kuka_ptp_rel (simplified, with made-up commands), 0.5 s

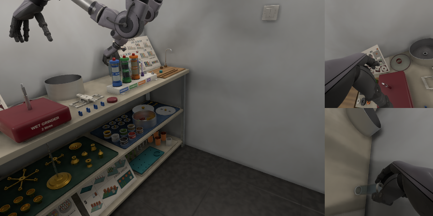R joints 31 17 38 44 -34 -76, 598 -441 923, 22 -31 -93, 82 58 0, 25, tips 15 26 125, 22 66 125, 5 67 126, -11 40 66, -27 38 60. L joints 19 3 107 3 -89 1, 553 285 1184, 0 0 -100, -100 0 0, 96, tips 15 12 123, 26 -105 124, 5 -106 125, -16 -106 122, -40 -102 103. Torso joints 716. Base. Camera -79 1014 1252, 17 -89 -42, -98 -17 -3

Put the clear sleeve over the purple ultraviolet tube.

R: PTP_REL {A1 -3.77, A2 0.67, A3 7.93, A4 -1.85, A5 -3.67, A6 3.26}
R: GRIP(8.6)
R: SET_thumb({thumb_x 1.2, thumb_y 11.8, thumb_z -3.1})
R: SET_index({index_x -0.9, index_y -7.6, index_z -0.7})
R: SET_middle({middle_x 0.0, middle_y -7.6, middle_z -1.8})
R: SET_ring({ring_x 0.0, ring_y 0.0, ring_z -4.2})
R: SET_little({little_x 0.3, little_y -0.1, little_z -4.2})
L: PTP_REL {A1 -0.07, A2 -0.01, A3 0.06, A4 -0.01, A5 -0.01, A6 0.00}
